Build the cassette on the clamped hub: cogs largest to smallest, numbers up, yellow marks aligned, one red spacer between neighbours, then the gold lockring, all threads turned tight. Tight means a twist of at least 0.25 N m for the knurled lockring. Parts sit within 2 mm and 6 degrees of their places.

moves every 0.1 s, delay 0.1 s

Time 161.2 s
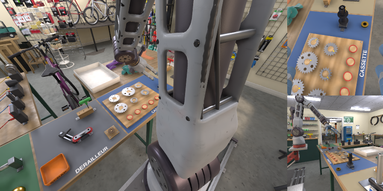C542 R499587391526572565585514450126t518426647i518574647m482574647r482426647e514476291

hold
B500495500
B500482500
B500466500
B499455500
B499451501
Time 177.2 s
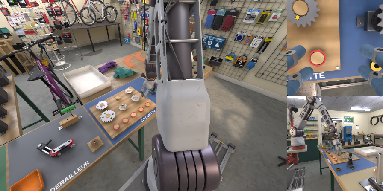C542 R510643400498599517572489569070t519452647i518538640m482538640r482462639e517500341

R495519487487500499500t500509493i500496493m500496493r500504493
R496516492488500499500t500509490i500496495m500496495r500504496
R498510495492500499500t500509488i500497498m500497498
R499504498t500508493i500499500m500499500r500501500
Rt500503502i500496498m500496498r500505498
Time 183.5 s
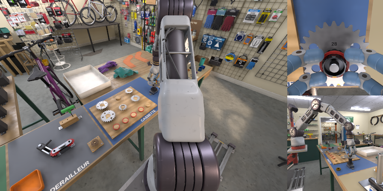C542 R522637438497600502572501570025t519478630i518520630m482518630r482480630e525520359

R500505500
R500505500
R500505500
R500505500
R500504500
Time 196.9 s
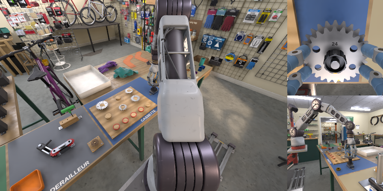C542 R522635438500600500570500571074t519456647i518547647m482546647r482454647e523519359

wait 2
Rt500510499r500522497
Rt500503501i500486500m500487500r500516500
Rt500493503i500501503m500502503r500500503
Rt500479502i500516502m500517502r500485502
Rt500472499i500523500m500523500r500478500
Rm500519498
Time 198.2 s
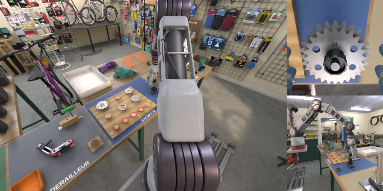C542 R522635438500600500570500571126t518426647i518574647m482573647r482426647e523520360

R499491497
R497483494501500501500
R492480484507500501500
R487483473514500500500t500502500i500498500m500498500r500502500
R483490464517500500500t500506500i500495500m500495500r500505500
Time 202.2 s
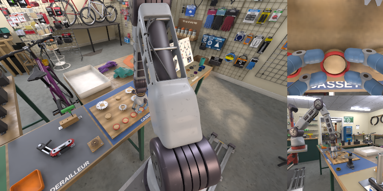C542 R496661383500600500572500570026t518478630i518520630m482520631r482480631e505511350

Rt500504499i500494498m500493497r500507497
hold
hold
hold
R500493501
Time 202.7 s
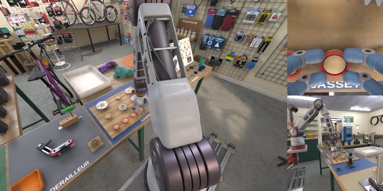C542 R496661383500600500572500570023t518479630i518519630m482519630r482480630e505511350

R501486502
R503477505
R505470510r500507498
R509464519
R513464527
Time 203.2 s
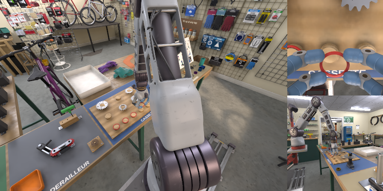C542 R499646389500600500572500570023t518479631i518519630m482519630r482480631e509503343

R517467534
R518471537
R520476540
R521479542
R521484544
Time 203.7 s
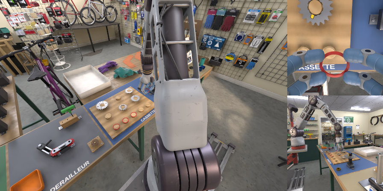C542 R509631411500600500572500570023t518479631i518519630m482519630r482480631e516502343

R521487544
R522491545
R522495544
R519503539
R516508531
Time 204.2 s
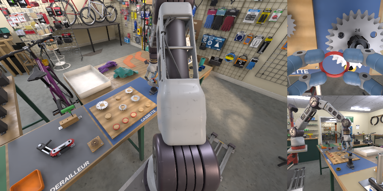C542 R520629434500600499572501570023t518479631i518519630m482519630r482480631e522513354

R510511520i500495498m500495498
R504511510
R501507503
R501502501
hold
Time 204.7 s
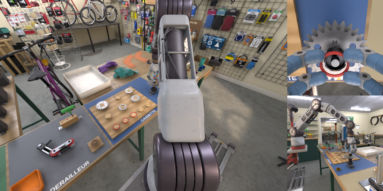C542 R522633438500600500572500570023t518479630i518519630m482519630r482480631e524519359

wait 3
R500501500
hold
R500502500
R500503500
R500504500
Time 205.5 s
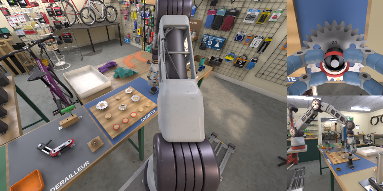C542 R522634438500600500572500570023t518479630i518519630m482519630r482480631e524519359

R500505500
R500505500
R500505500
R500505500
R500505500
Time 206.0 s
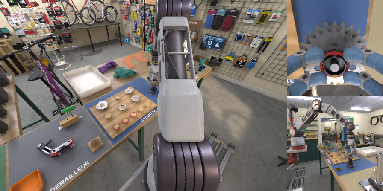C542 R522636438500600500572500570023t518479630i518519630m482519630r482480631e524520360

R500504500
R500504500
R500504500
R500505500
R500505500
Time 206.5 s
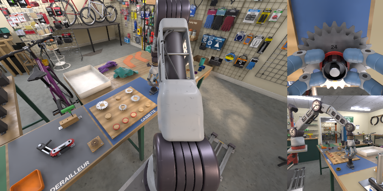C542 R522639438500600500572500570023t518479630i518519630m482519630r482480631e524522361

hold
hold
Rm500495499
hold
Rt500501499i500497499m500497499r500503499
R500501500500499500500t500500501i500499500m500500499r500501500
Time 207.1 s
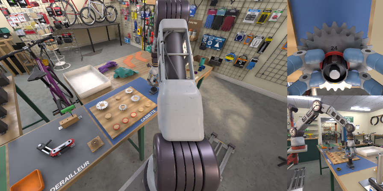C542 R522639438500600500572500570023t518479630i518519630m482519631r482480631e524522361

Rt500499500i500501500m500501500r500499500
R500501500500500500500
R500499500500501500500t500498500i500501500m500501500r500498500
R500496500t500498500i500502500m500502500r500498500
R500490500t500494500i500506500m500507500r500494500
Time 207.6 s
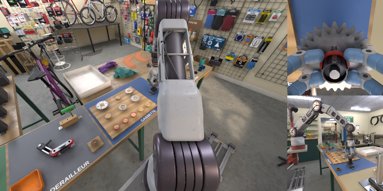C542 R522639438500600500572500570026t518478630i518520630m482520631r482478631e524522361

R500482500i500508500m500507500r500494500
R500478500i500506500
R500479500r500498500
R500486501
hold
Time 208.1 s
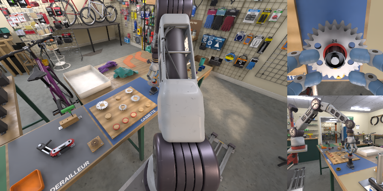C542 R522629438500600500572500570039t518472630i518527630m482527631r482472631e524517358

R500499500
hold
hold
Rt500499502i500502502m500502502r500498502
Rt500490510i500512510m500512510r500489510
Rt500473516i500528516m500529516r500472516
